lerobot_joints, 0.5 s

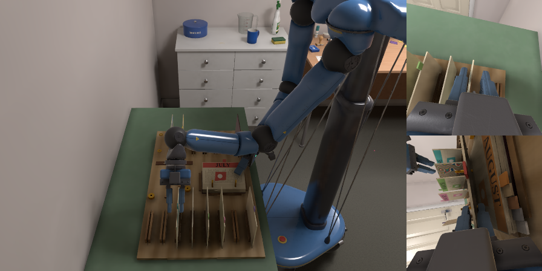R joints -57 -5 90 -6 -10 86, 369 229 60, 53 80 -26, 0 -31 -95, 15. L joints 12 31 77 -44 -94 69, 600 489 165, 1 71 -71, 100 0 0, 26. Torso joints 688. Base. Camera 525 1143 973, -1 -79 -62, -100 2 0
{"right_j1.pos": -57.3, "right_j2.pos": -5.4, "right_j3.pos": 89.7, "right_j4.pos": -5.7, "right_j5.pos": -9.6, "right_j6.pos": 86.2, "right_grip.pos": 16, "left_j1.pos": 12.5, "left_j2.pos": 30.9, "left_j3.pos": 77.2, "left_j4.pos": -43.9, "left_j5.pos": -93.9, "left_j6.pos": 68.6, "left_grip.pos": 28, "t1.pos": 687.9, "forward.pos": 0.0, "left.pos": 0.0, "turn_left.pos": 0.0}

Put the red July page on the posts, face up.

{"right_j1.pos": -57.0, "right_j2.pos": -9.8, "right_j3.pos": 93.9, "right_j4.pos": 23.5, "right_j5.pos": -10.4, "right_j6.pos": 56.1, "right_grip.pos": 16, "left_j1.pos": 4.3, "left_j2.pos": 27.5, "left_j3.pos": 71.4, "left_j4.pos": -44.8, "left_j5.pos": -92.9, "left_j6.pos": 81.0, "left_grip.pos": 28, "t1.pos": 688.0, "forward.pos": 0.0, "left.pos": -0.1, "turn_left.pos": 0.0}
